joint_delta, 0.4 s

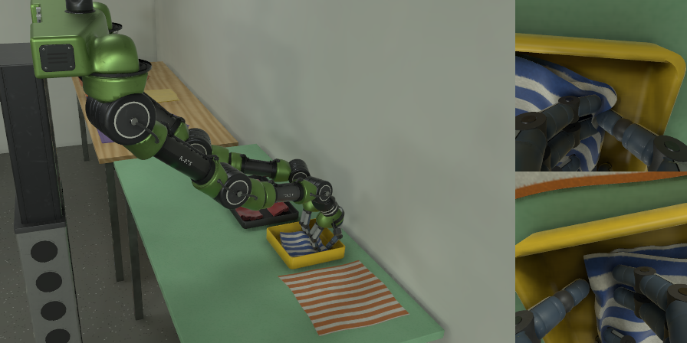R joints -16 42 37 -9 -43 -153, 721 -27 28, -7 12 -99, -100 5 8, 21, tips 0 -20 146, 12 19 146, -12 18 146. L joints -13 39 41 -4 -42 -161, 728 54 26, -3 -13 -99, 100 1 -4, 0, tips 0 5 143, 12 -9 145, -12 -7 146. Torso joints 722. Base. Camera -41 -1378 1014, 33 84 -43, 94 -35 3

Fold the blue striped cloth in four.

R500506482498512503501t500500500i500500500m500501500 L500502496500502500500t500491495i500507497m500509496 B500500500
